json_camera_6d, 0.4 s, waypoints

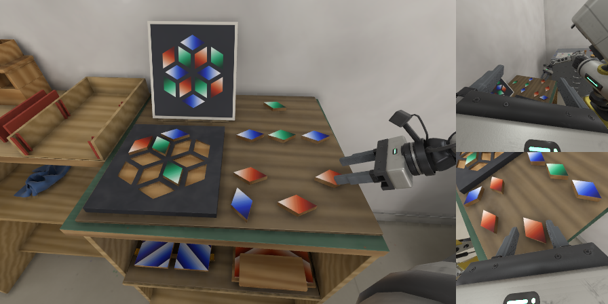R 271 42 501, -64 23 74, 51 -58 63, 57. L -319 -169 74, 92 -22 34, 34 86 -38, 110. Base. Head -25 43. Camera 430, 0 -73 -68
{"right": {"position": [0.271, 0.042, 0.501], "rotation": [-0.573, -0.779, -0.255, 0.514, -0.584, 0.628], "gripper": 0.057}, "left": {"position": [-0.319, -0.169, 0.074], "rotation": [0.204, -0.465, -0.861, 0.344, 0.858, -0.382], "gripper": 0.110}, "base": [0.000, 0.000, 0.000], "head": [-0.433, 0.752]}

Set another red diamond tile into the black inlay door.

{"right": {"position": [0.261, 0.050, 0.517], "rotation": [-0.573, -0.779, -0.255, 0.514, -0.584, 0.628], "gripper": 0.057}, "left": {"position": [-0.319, -0.169, 0.073], "rotation": [0.204, -0.465, -0.861, 0.344, 0.858, -0.382], "gripper": 0.110}, "base": [0.000, 0.000, 0.000], "head": [-0.433, 0.752]}
